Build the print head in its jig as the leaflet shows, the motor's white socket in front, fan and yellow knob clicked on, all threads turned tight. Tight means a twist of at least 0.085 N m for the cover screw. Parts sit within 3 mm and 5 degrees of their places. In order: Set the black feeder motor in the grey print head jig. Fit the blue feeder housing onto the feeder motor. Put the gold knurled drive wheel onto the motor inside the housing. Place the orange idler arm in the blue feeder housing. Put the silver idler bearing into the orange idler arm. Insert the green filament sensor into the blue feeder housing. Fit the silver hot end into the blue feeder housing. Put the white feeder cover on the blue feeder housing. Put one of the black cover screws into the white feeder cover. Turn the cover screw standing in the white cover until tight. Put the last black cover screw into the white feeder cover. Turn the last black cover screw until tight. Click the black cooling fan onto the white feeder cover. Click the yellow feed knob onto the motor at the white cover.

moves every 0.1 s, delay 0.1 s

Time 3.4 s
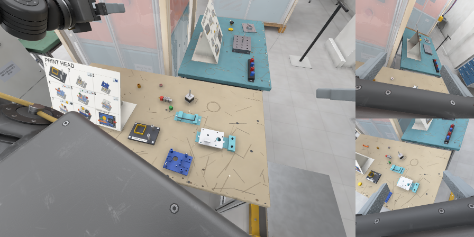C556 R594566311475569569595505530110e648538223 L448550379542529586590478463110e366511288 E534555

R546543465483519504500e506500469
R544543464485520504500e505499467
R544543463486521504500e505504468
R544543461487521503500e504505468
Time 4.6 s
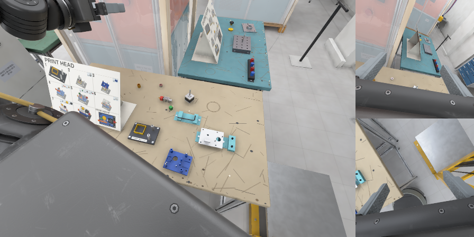C556 R641615266514593534581509441110e652543188 L448550379542529586590478463110e366511288 E534555

R526542451497524494500
R525540453498523494500
R519539460498517495500
R515539464502510499500 L506497495
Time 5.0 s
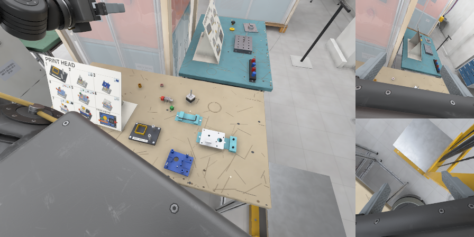C556 R651627250532592520560497420104e654548180 L449551379542530586590477463110e368511286 E534555

R513532465505505503500 L513491486
R514524466 L519489481
hold
R514508486502500501500 L519489482e502492493 B500500500
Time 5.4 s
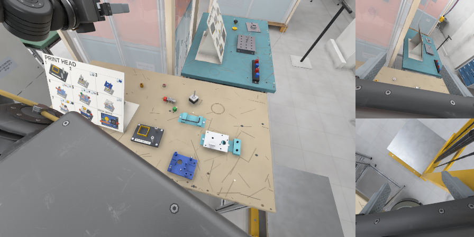C557 R658632244536592518557493418104e661552170 L454552376542529586590476464110e378507283 E534555

Le498499490
L521493476
R512507485505501503497
R510508485
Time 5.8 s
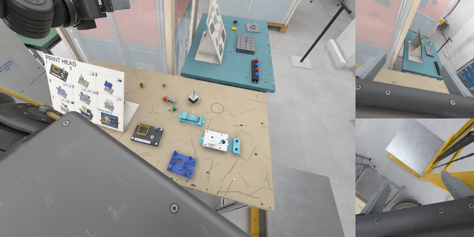C556 R656631247538591515555491417103e658551181 L453550377541528587591478464110e376502285 E534555

R503500497501499500500 B500500500
hold
R500499499
R498499498503497502500
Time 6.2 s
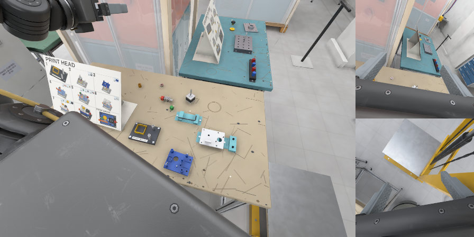C556 R651632252540591514553490416100e652550195 L449550379542529586590478463110e367506288 E534555

R497499497
R498499498
R500500499 L502497496
R500501500 L501498496
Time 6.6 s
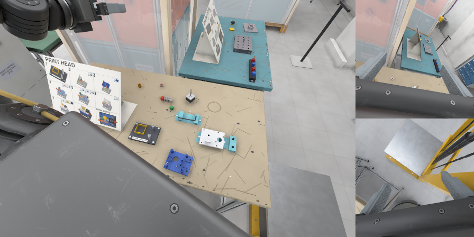C556 R651631252539591515554491417102e653550193 L449550379542529586590478463110e368507288 E534555

R500501501
R499500502
R499500501 E494498
L501499500 E475493
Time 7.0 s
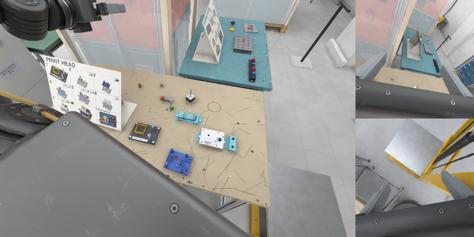C556 R650632253538591516555491417104e653550194 L448550379542529586590478463110e367507288 E534555

R500500499 L501500500 E446485
E412475
E381466
E357460
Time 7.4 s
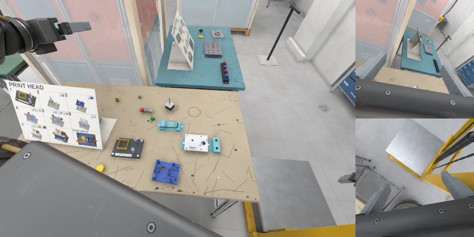C551 R637633294532591527577492436104e657552237 L407552356515529594597478491110e356509246 E517550

E342456
E335454
E339455
E353458
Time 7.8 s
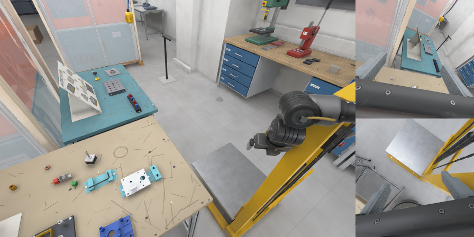C540 R567638361509591541600492497104e617557329 L347557269454529584582478553110e375513150 E479539

E376465
E408474
E443484
hold
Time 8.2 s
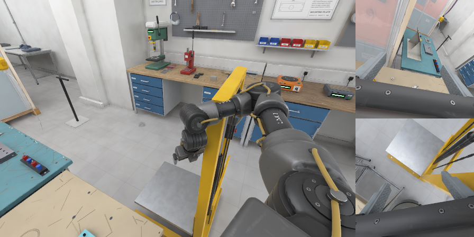C533 R505641375491591541592492538104e564560366 L343560201424529558553478582110e417516104 E455533

hold
hold
hold
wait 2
R497491496500500500506e494491500
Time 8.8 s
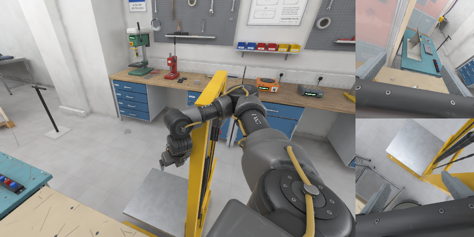C532 R495641375489591540589492544104e555560370 L344560191420529553548478585110e425517099 E451532

R493483493e488480501
R490476490e482473501
R490475489e481471500 L499500499
R490472488e482469499
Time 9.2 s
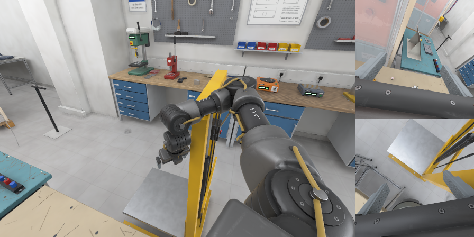C532 R492633372488591540589492544110e550551370 L344559191420529553548478585110e425516099 E451532

R489471487e480464497
R489468485e479458494
R488465482e477451490
R488461480e477447485
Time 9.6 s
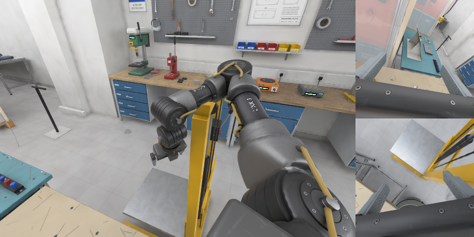C532 R488622366488591540589492544110e542536368 L344560191420529553548478585110e425516099 E451532

R488460478e479443481
R487459476e480441475
R486460475e480443471
R483464472e477450470
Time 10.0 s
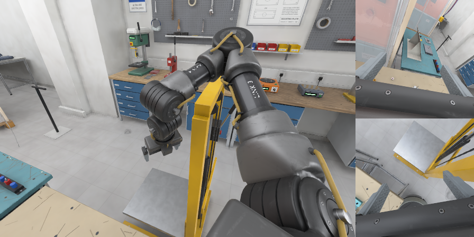C532 R484608359488591540589492544110e536520362 L344560191420529553548478585110e425516099 E451532

R480468468
R476476463
R473480460
R471485459
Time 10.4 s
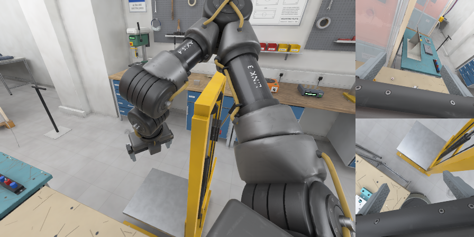C532 R476597346488591540589492544110e526503351 L344560191420529552548478585110e424516099 E451532

R471487459e461478467
R476490465
R482492474
R491496486
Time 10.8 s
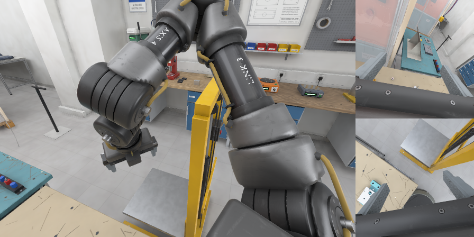C532 R466592330489591540589491544110e509494337 L344560191420529553548478585110e425516100 E451532

hold
hold
hold
R500500500
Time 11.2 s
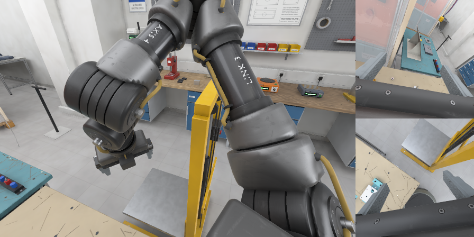C532 R465591329488591540589492544110e508493336 L344560191420529553548478585110e425516099 E451532

E505500
E519501
E541503
E567504
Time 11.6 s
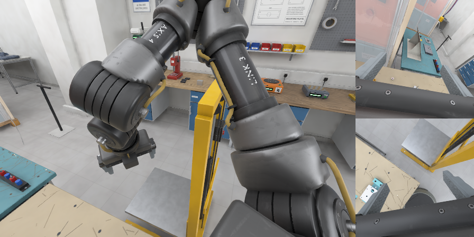C532 R471591331491591541592492539110e515493336 L343560200423529557553478582110e417516104 E455532

E595506
E620508
E642509
E660510
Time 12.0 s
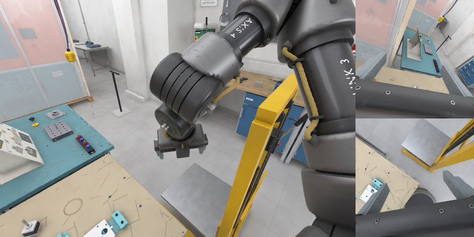C534 R511591335506591541600492504110e554493323 L345559259449529581579478558110e380516142 E476533

E673511
E682512
E685512
E683512
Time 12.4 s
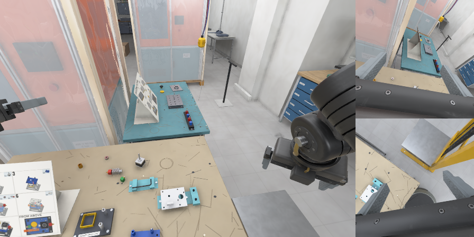C537 R588589294534591524571492430110e609491255 L418558361523529593596478483110e358514255 E522536

E676511
E664510
E648509
E627508
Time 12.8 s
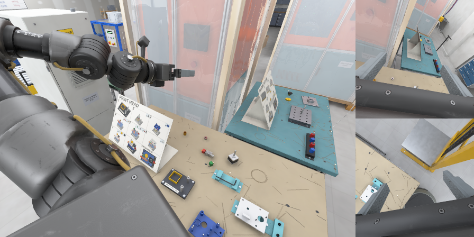C539 R612588221541591496509492401110e603490177 L527557383578529555562478425110e413513341 E563539

E603507
E576505
E547503
hold
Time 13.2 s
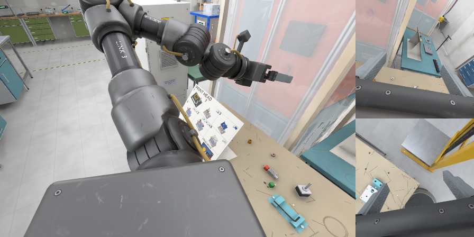C541 R603588181537591481472492404110e579490144 L583556362593529523530478407110e461513366 E584540

hold
hold
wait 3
E499500
E488503
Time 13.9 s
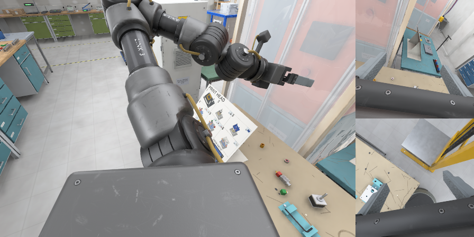C541 R601588177537591480469492405110e576490141 L588556360594529520527478406110e466513367 E586540

E465508
E432514
E398521
E370527
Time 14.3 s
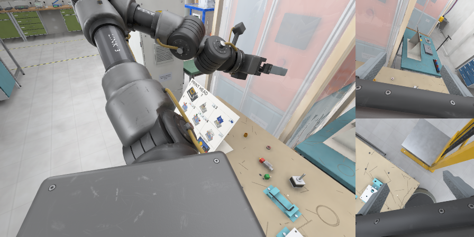C543 R608587194539591486484492402110e588489154 L565555372589529535541478412110e444512360 E577542

E350531
E343533
E347532
E364528
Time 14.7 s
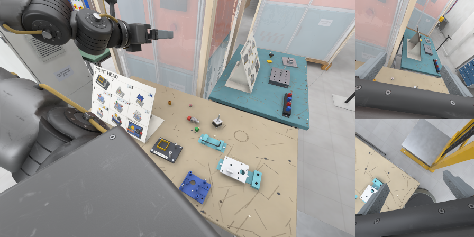C551 R603583270539591514550492414110e613485227 L458552381547529583588478458110e372508295 E538550

E390523
E425516
hold
hold
